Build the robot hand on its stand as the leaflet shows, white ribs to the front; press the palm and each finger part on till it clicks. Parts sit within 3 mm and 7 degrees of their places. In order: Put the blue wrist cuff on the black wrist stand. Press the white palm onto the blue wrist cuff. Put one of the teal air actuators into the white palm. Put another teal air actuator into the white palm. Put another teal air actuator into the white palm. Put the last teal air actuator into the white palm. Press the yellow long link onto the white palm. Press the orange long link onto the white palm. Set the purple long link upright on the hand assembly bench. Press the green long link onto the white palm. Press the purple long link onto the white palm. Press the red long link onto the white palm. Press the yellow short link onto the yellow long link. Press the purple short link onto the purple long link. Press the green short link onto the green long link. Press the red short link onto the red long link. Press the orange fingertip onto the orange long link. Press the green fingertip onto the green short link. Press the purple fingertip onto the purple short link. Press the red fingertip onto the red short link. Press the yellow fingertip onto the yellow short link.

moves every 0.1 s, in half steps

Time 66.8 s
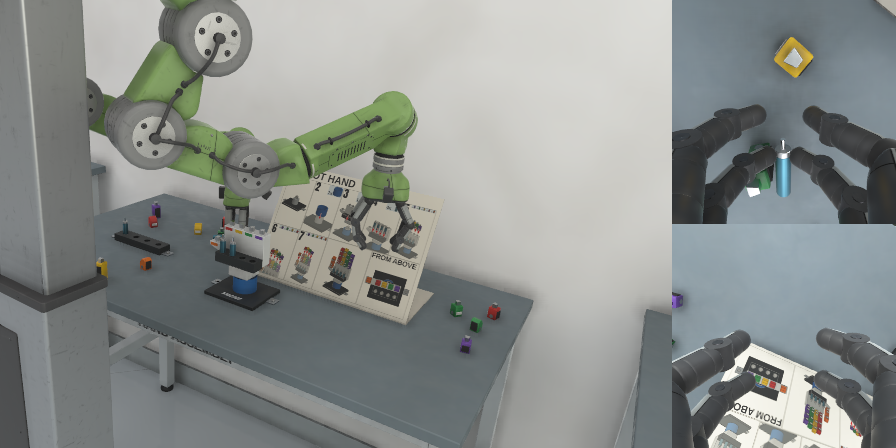C521 R531612531500600499400500499048t519468646i518532647m482532647r482468646e467568492 L444655631501600501503501400026t518521647i518479647m482487648r482513647e397576571

L494434492499528502500
L487456481497552501500
L480476472497574501500
L472494464499586502500
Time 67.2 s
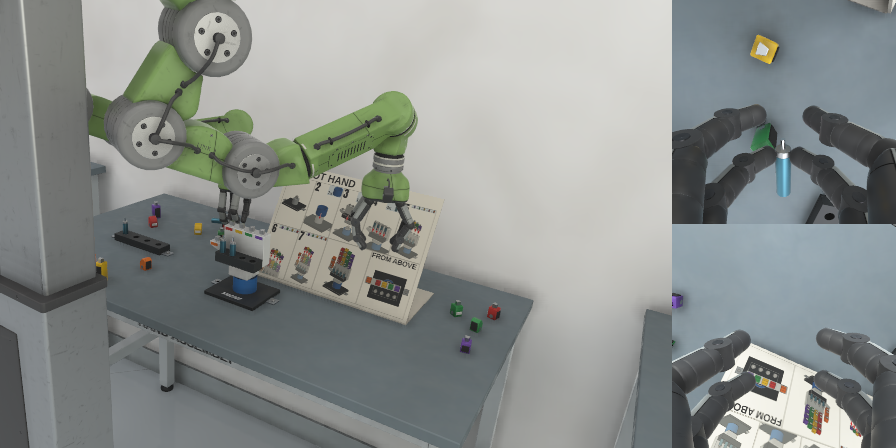C521 R531612530500600499400500499048t519468646i518532647m482532647r482468646e467568492 L442646628500600500470500404026t518521647i518479647m482487648r482513647e394576567

L471504459500592500500
Re502498501 L470510457499592502500e474534464
L469514458499592502500
L471516459497592501500
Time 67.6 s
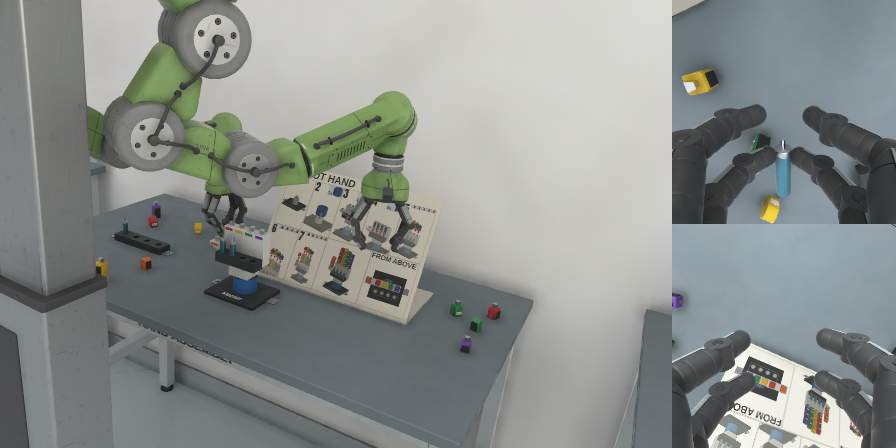C521 R531613530500600499400500499048t519468646i518532647m482532647r482468646e467568492 L436647620500600501418500442026t518521647i518479647m482487648r482513647e388582559

L471514461497592501500
L471514461500592500500
L471514459500590500500
L473514462499586502500
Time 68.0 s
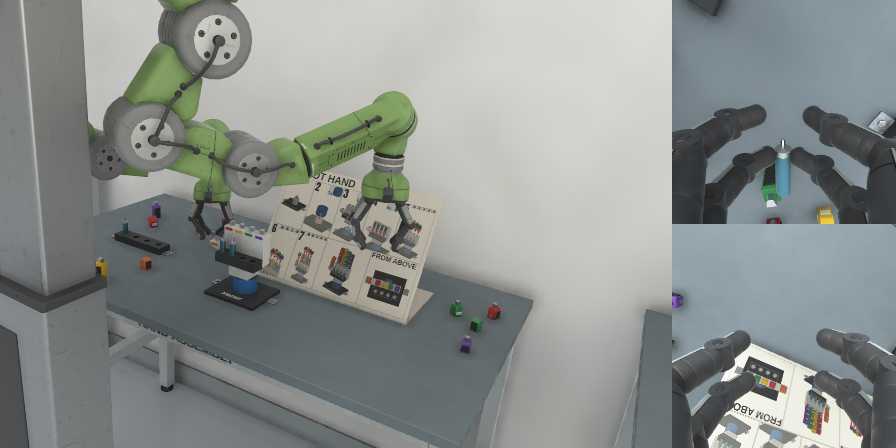C521 R531612531500600499400500499048t519468646i518532647m482532647r482468646e467568492 L430650612500600500400500504026t518521647i518479647m482487648r482513647e382587551

L474516464499574502500
L471528459500548500500
L469542454500524500500
L474548464
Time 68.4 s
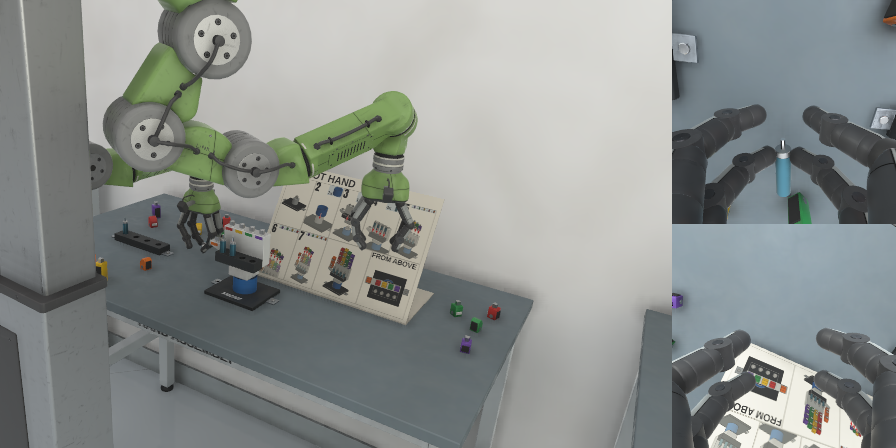C521 R531612530500600499400500499048t519468646i518532647m482532647r482468646e467568492 L425656604500600500408500540026t518521647i518479647m482487648r482513647e376590544

L483542480500502500500
L494524494
hold
L500500500500500500500
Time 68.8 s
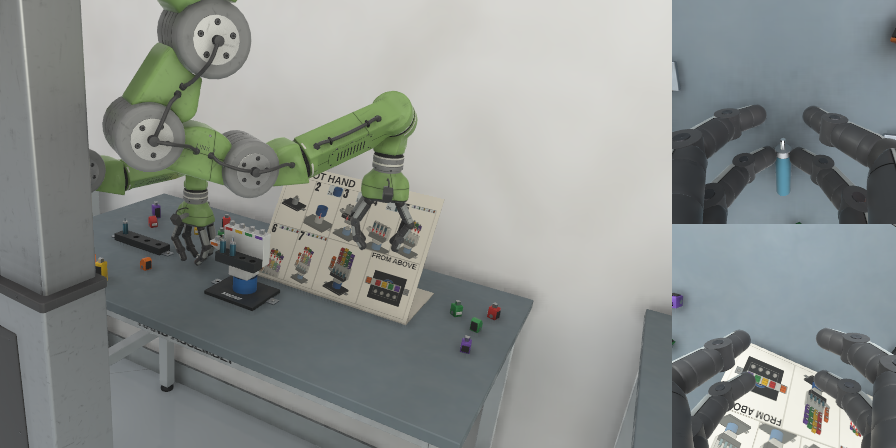C521 R531612530500600500400500499048t519468646i518532647m482532647r482468646e467568492 L423662601500600500409500541026t518521647i518479647m482487648r482513647e374592542

hold
L499500497503500499500
L497506495517500493500
L496514492530500486500
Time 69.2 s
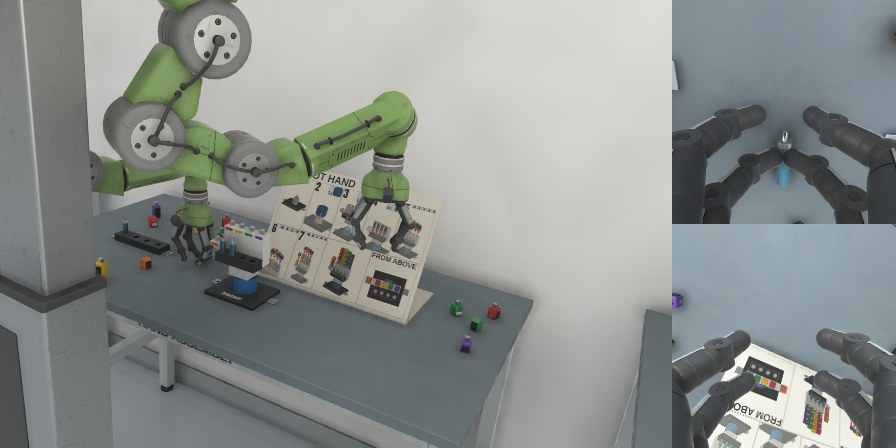C521 R531612531500600499400500499048t519468646i518532647m482532647r482468646e467568492 L423663601501600504409499541026t518521647i518479647m482492646r482507645e373592540

L494516492525500489500
L497512497
L498510499
L500510500r500498500
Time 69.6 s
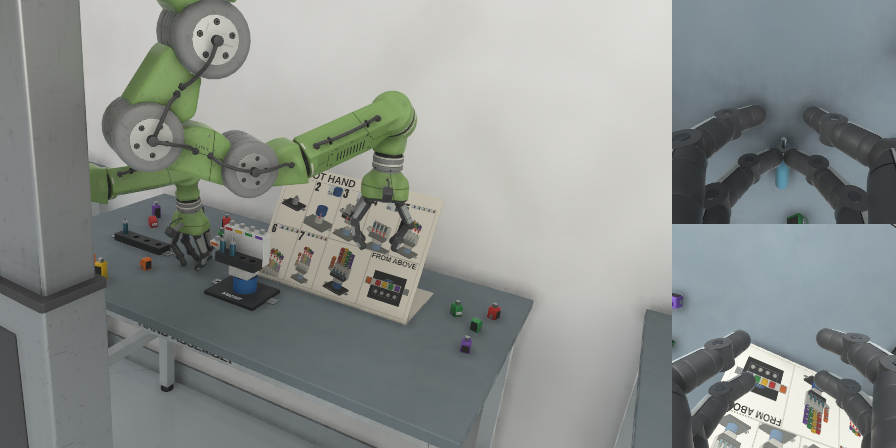C521 R531612530500600500400500499048t519468646i518532647m482532647r482468646e467568492 L423665601506599515409499541026t518521647i518479647m482492646r482508646e368594534

L498512499r500497499
hold
L496510499500500500500
L496512499m500502500
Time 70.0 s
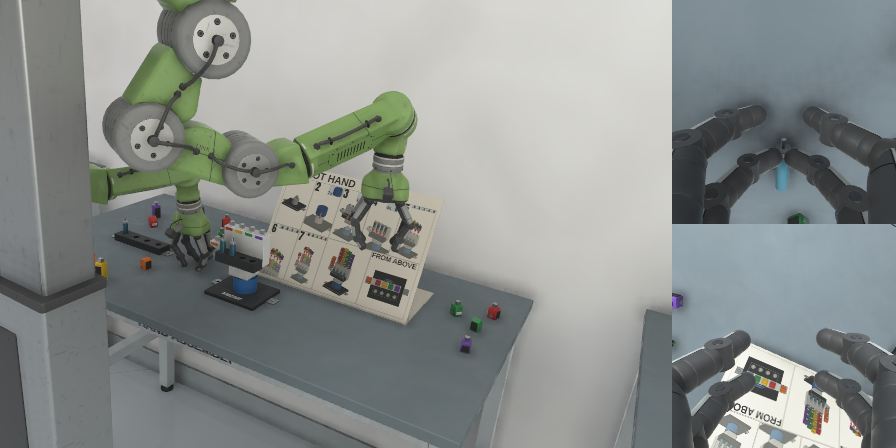C521 R531612530500600500400500499048t519468646i518532647m482532647r482468646e467568492 L423666601507599516409500541026t518521647i518479646m482491646r482508646e368594534

Lr500496499
Lm500503499
hold
hold
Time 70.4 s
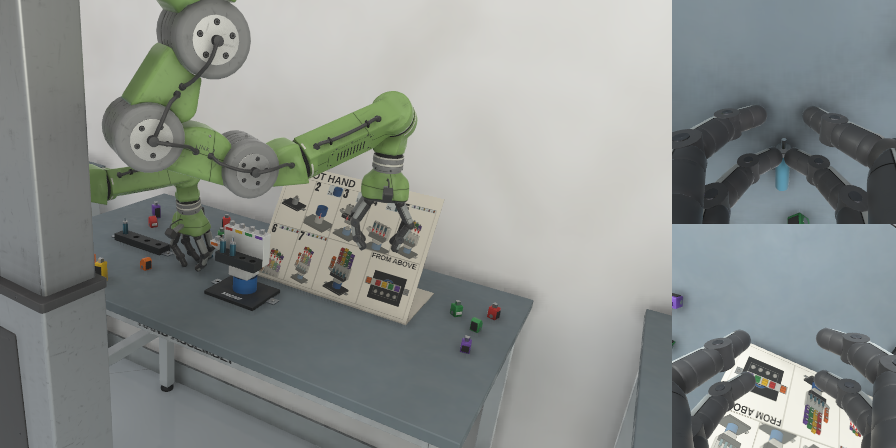C521 R531612530500600500400500499048t519468646i518532647m482532647r482468646e467568492 L423666601507599516409500541026t518521647i518479646m482492646r482508646e368594534

Lm500488500r500511499
Lm500491498r500509498
Lm500491498r500509498
Lm500487500r500512500
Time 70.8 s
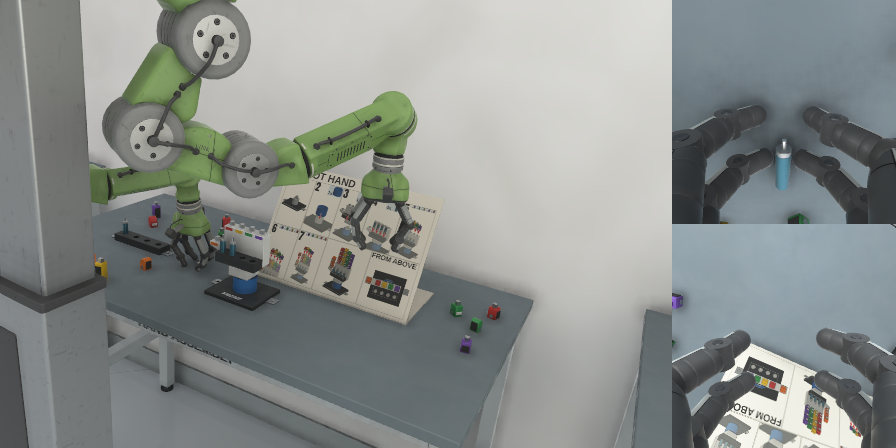C521 R531612530500600500400500499048t519468646i518532647m482532647r482468646e467568492 L423666601506599515409500541026t518521646i518479646m482484644r482516644e368594534

Lm500485501r500515501
Lm500488502
Lm500494501r500508501
hold
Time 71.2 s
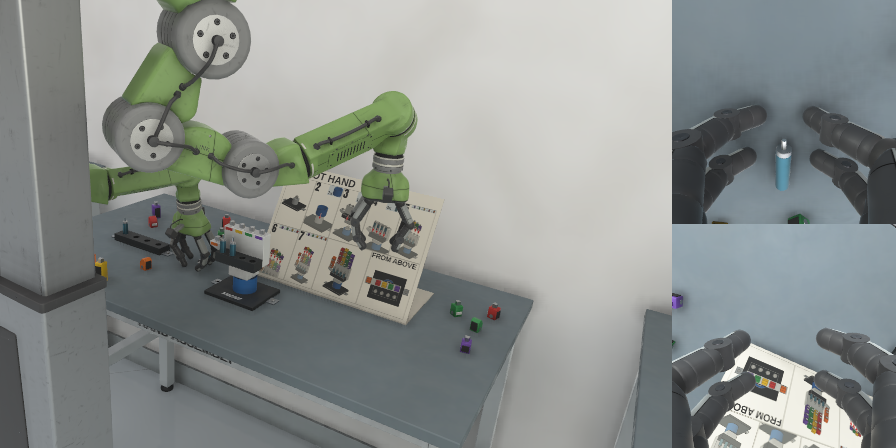C521 R531612530500600500400500499048t519468646i518532647m482532647r482468646e467568492 L423666601506599515409500541026t518521646i518479646m482470646r482530645e369594534

hold
L496490499
L496470499
L500450500
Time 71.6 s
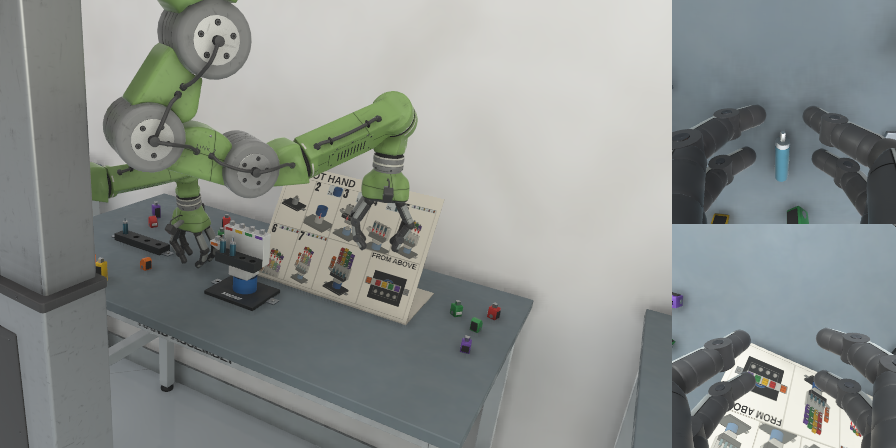C521 R531612531500600499400500499048t519468646i518532647m482532647r482468646e467568492 L423662601506599515409499541026t518521647i518479647m482470646r482531645e368594534

L497446497m500499501r500500501
L499448497
L499458497
L498474499
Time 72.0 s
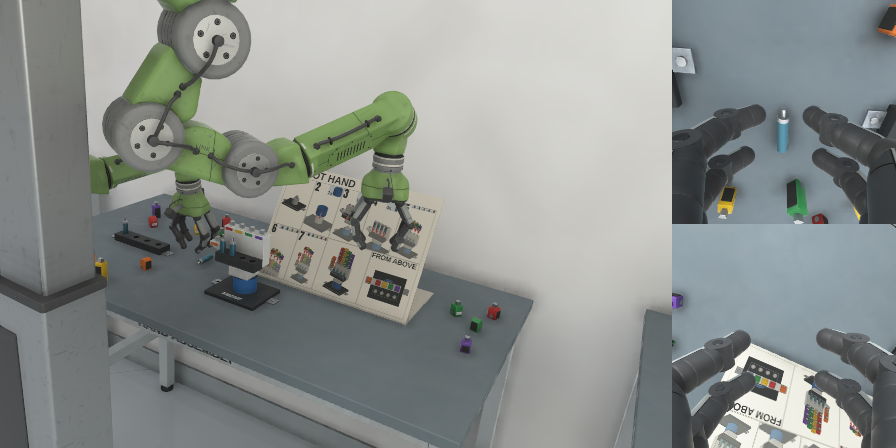C521 R531612530500600500400500499048t519468646i518532647m482532647r482468646e467568492 L423652601506599516409500541026t518521647i518479647m482469647r482531646e368592533

hold
hold
hold
hold
hold
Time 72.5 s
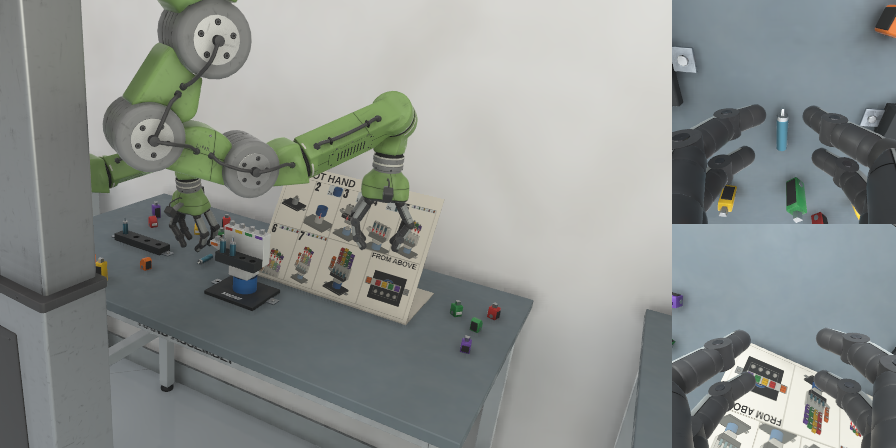C521 R531612530500600500400500499048t519468646i518532647m482532647r482468646e467568492 L423652601506599515409499541026t518521647i518479647m482469647r482531646e368591533

hold
L501500498
hold
hold
hold
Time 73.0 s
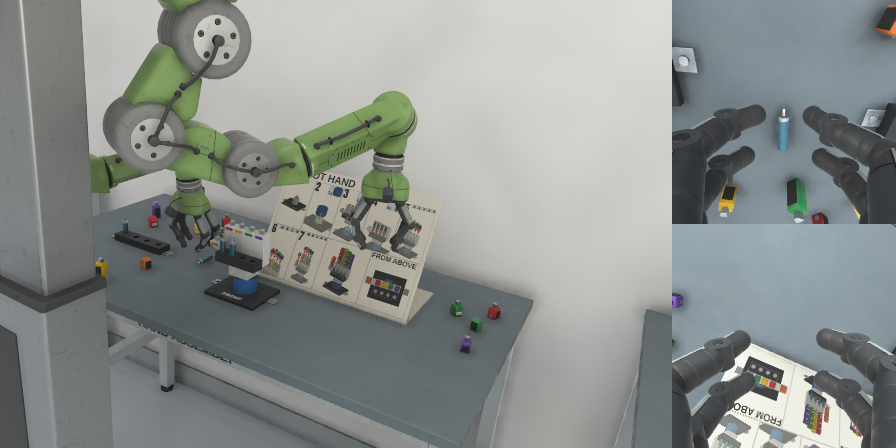C521 R531612530500600499400500499048t519468646i518532647m482532647r482468646e467568492 L423652601506599515409499541026t518521647i518479647m482469647r482531646e368591533

L494496519m500505500r500495500
L486492542r500490500
L480488575m500505500r500494501
L475486597500496500500m500505500r500496500
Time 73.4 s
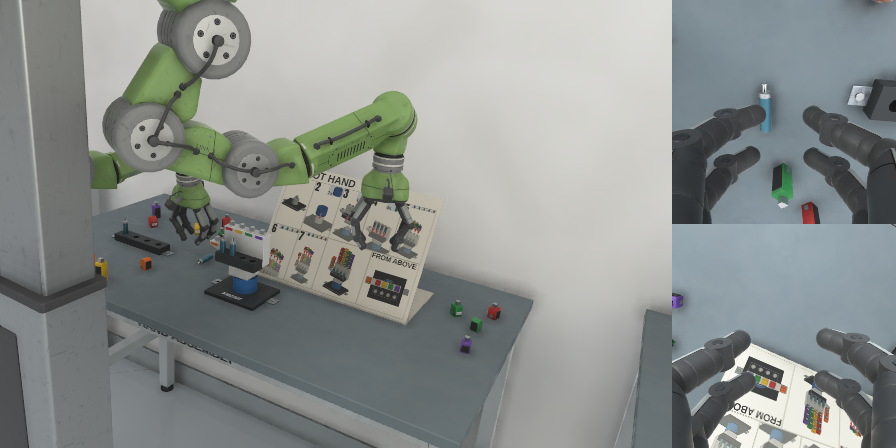C521 R531612530500600500400500499048t519468646i518532647m482532647r482468646e467568492 L420650612506599515409500541026t518521647i518479647m482474647r482524647e371591538

L475486589493480502500m500505500r500497500
L480490567485458506500t500498499i500504499m500503499r500496499
L488492551477434505500t500500499i500501500m500503500r500498500
L487492546472418503500t500501500r500499500
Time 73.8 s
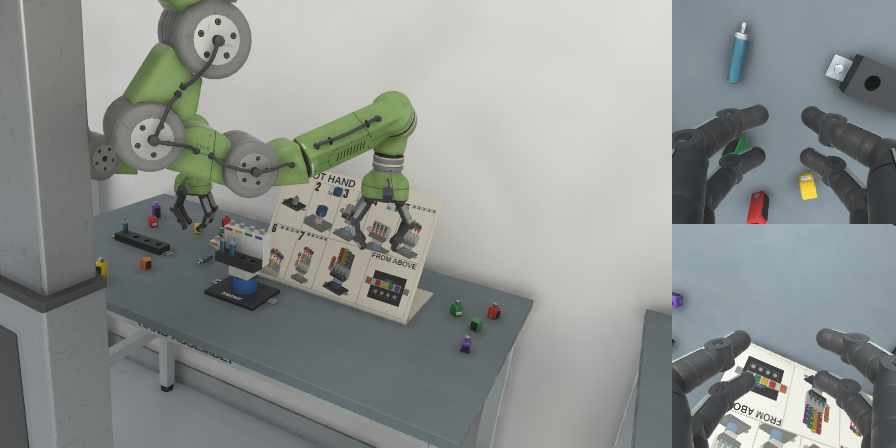C521 R531612531500600500400500499048t519468646i518532647m482532647r482468646e467568492 L417649625501600503400500507024t518520646i518480646m482478646r482521646e378587553

L487490546469412498500t500501500
L485492546468410494500t500500501i500499500
L485492546470410488500
L484492543472410483500
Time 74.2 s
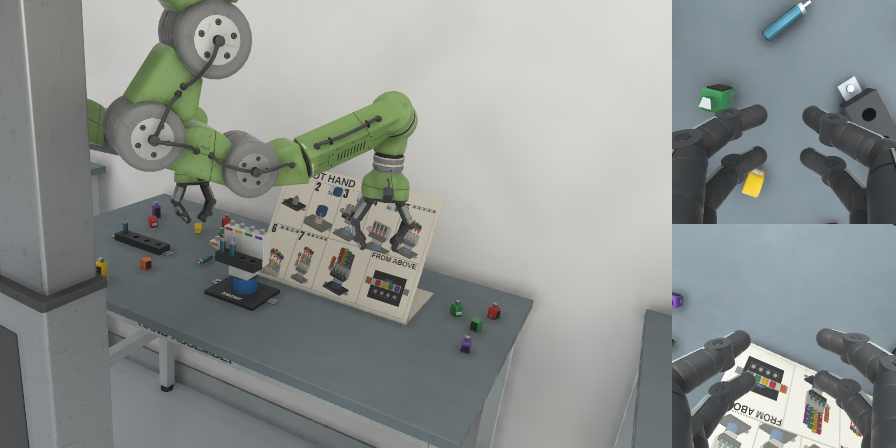C521 R531612531500600500400500499048t519468646i518532647m482532647r482468646e467568491 L415648634510598484416500446025t518521647i518479647m482479647r482521646e382578571

L482492543476410477500
L482494543479410474500
L483494541484410472500
L483494539488410471500
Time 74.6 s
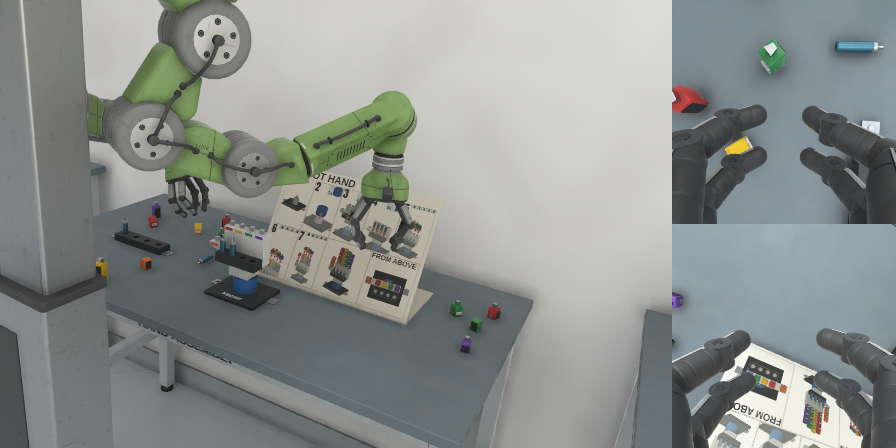C521 R531612531500600500400500499048t519468646i518532647m482532647r482468646e467568491 L412646643539591485465500406025t518521647i518479647m482479647r482521646e376575578

L482494536493410468500
L484494537498408466500
L486494536505410466500
L488496536511410468500
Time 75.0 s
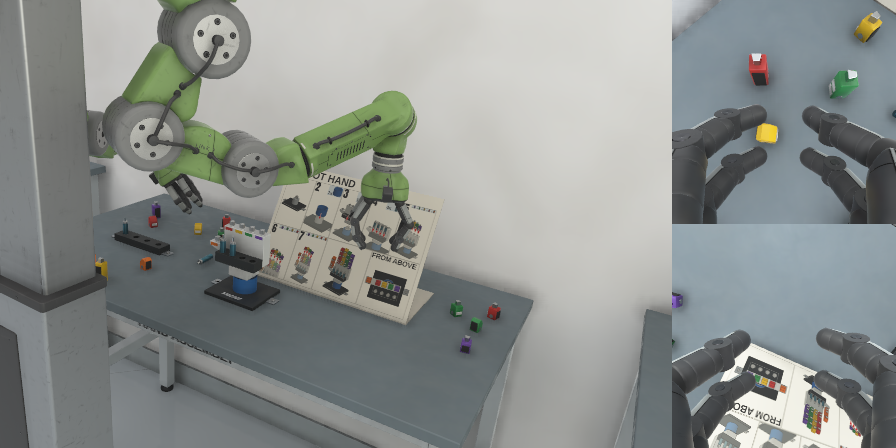C521 R531612531500600499400500499048t519468646i518532647m482532647r482468646e467568491 L410645652559579517529499404025t518521647i518479647m482479647r482521646e369580568

L489496534516408471500
L491496533519408473500
L492496531524414478500
L492496531525422483500
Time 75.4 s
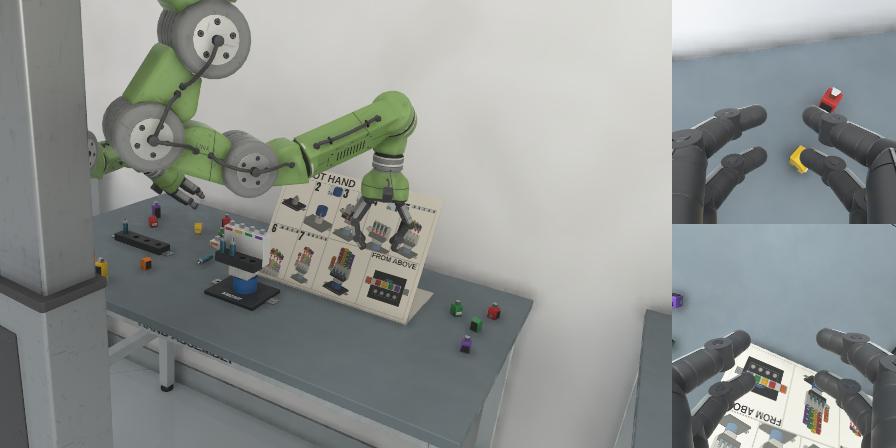C521 R531612530500600499400500499048t519468646i518532647m482532647r482468646e467568492 L407644661547565560579499439025t518521647i518479647m482479647r482521646e368586550

L495492528521444488500
L496492524515466494500
L497494516
hold
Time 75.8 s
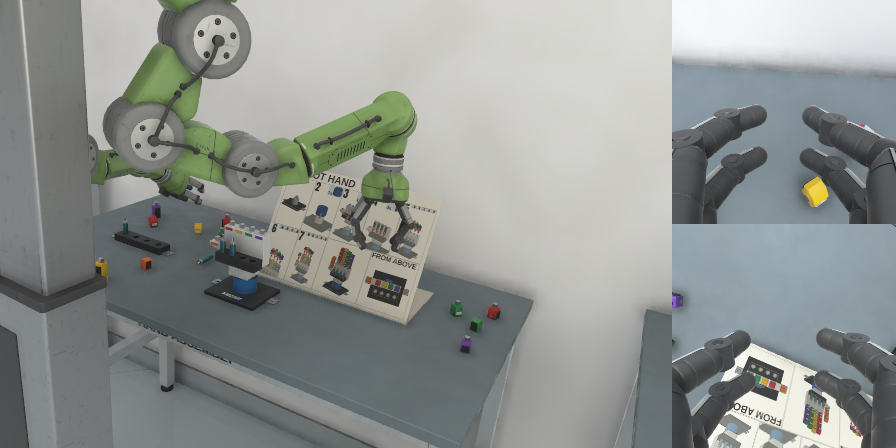C521 R531612531500600499400500499048t519468646i518532647m482532647r482468646e467568492 L406643666535558574591499458025t518521647i518479647m482479647r482521646e370587547

L500498500502500501500
hold
hold
hold
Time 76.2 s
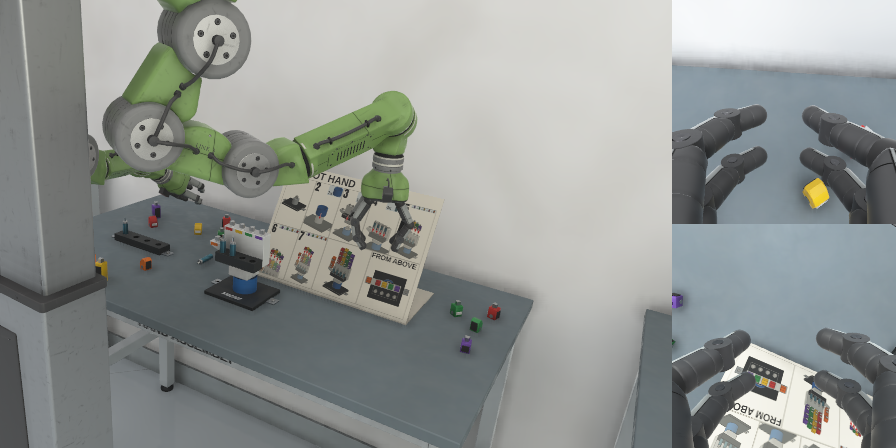C521 R531612530500600500400500499048t519468646i518532647m482532647r482468646e467568492 L406643666535558574591500458025t518521647i518479647m482479647r482521646e370587547

L499500497 B496495500
B488486500
B479475500
B471465500
